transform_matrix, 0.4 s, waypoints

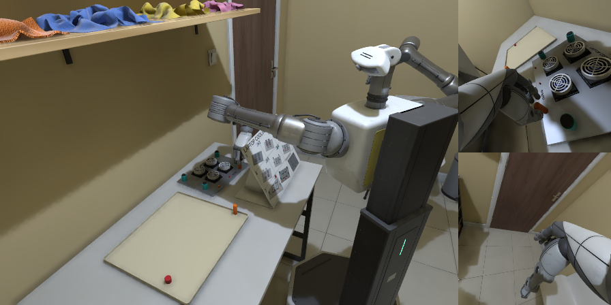R 427 -523 362, 0 0 -100, 100 0 0, 104, tips 9 -10 133, 25 112 135, 7 113 135, -11 113 131. L 562 264 65, 0 0 -100, 63 -78 0, 24, tips 15 -31 135, 26 -71 135, 7 -71 135, -11 -44 68. Base. Camera -539 856 819, 78 -38 -49, -46 -89 -5
right matrix: 0.000 1.000 -0.002 0.427 1.000 0.000 0.002 -0.523 0.002 -0.002 -1.000 0.362; gripper: 0.104; thumb: 0.009 -0.010 0.133; index: 0.025 0.112 0.135; middle: 0.007 0.113 0.135; ring: -0.011 0.113 0.131
left matrix: 0.778 0.628 -0.002 0.562 0.628 -0.778 -0.002 0.264 -0.003 0.000 -1.000 0.065; gripper: 0.024; thumb: 0.015 -0.031 0.135; index: 0.026 -0.071 0.135; middle: 0.007 -0.071 0.135; ring: -0.011 -0.044 0.068
base: 0.000 0.000 0.000

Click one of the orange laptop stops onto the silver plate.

right matrix: 0.000 1.000 -0.001 0.427 1.000 0.000 0.002 -0.523 0.002 -0.001 -1.000 0.362
left matrix: 0.778 0.628 -0.004 0.561 0.628 -0.778 -0.001 0.265 -0.004 -0.002 -1.000 0.076; gripper: 0.025; ring: -0.011 -0.043 0.071
